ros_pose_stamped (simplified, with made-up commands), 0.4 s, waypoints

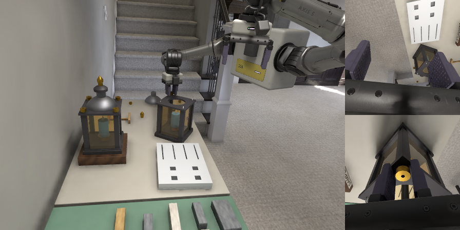R 460 -139 204, 0 0 -100, -100 -4 0, 28. L 498 383 483, 0 0 -100, 77 -64 0, 94. Base. Camera 950 861 603, -41 -80 -43, -90 42 7
right_pose: {position: {x: 0.4605, y: -0.1387, z: 0.2037}, orientation: {x: -0.722, y: 0.691, z: -0.002, w: 0.001}}
right_gripper: {position: 0.0278}
left_pose: {position: {x: 0.4980, y: 0.3826, z: 0.4829}, orientation: {x: -0.907, y: -0.422, z: 0.002, w: 0.000}}
left_gripper: {position: 0.0940}
base: {forward: 0.0000, left: 0.0000, turn_left: 0.000}

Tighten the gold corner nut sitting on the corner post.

right_pose: {position: {x: 0.4603, y: -0.1385, z: 0.2038}, orientation: {x: -0.925, y: 0.379, z: -0.002, w: 0.002}}
left_pose: {position: {x: 0.4982, y: 0.3827, z: 0.4831}, orientation: {x: -0.907, y: -0.422, z: 0.002, w: 0.000}}
base: {forward: -0.0001, left: -0.0001, turn_left: 0.000}
